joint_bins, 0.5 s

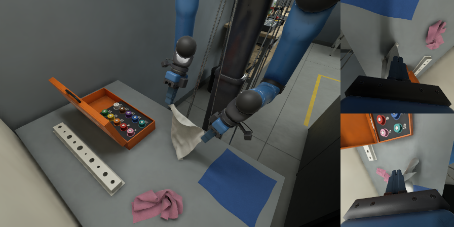R joints -37 -14 142 -15 -109 -60, 342 -85 259, 39 -1 -92, -92 1 -39, 1. L joints -4 -20 131 20 -95 -84, 352 117 183, 23 -37 -90, 97 0 24, 2. Torso joints 845. Base. Camera 772 252 701, -58 -44 -69, -63 77 4

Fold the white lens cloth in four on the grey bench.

138 120 131 132 135 121 0 73 132 166 61 101 173 0 128 128 128 128
